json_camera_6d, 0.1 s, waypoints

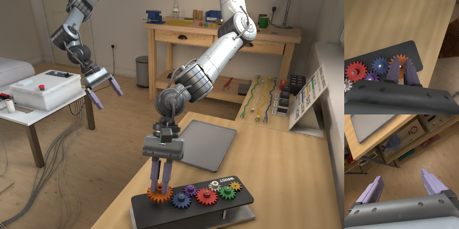R -251 -60 1048, 50 83 26, -62 55 -55, 94. L -31 178 638, -12 99 -3, -98 -11 16, 17. Base. Camera 573, 2 -88 -47
{"right": {"position": [-0.251, -0.060, 1.048], "rotation": [0.598, -0.115, -0.793, -0.625, 0.553, -0.551], "gripper": 0.094}, "left": {"position": [-0.031, 0.178, 0.638], "rotation": [-0.155, -0.051, -0.987, -0.981, -0.110, 0.159], "gripper": 0.017}, "base": [0.000, 0.000, 0.000]}

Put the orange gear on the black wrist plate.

{"right": {"position": [-0.251, -0.060, 1.048], "rotation": [0.598, -0.115, -0.793, -0.625, 0.553, -0.551], "gripper": 0.094}, "left": {"position": [-0.031, 0.187, 0.643], "rotation": [-0.154, -0.051, -0.987, -0.981, -0.110, 0.159], "gripper": 0.000}, "base": [0.000, 0.000, 0.000]}
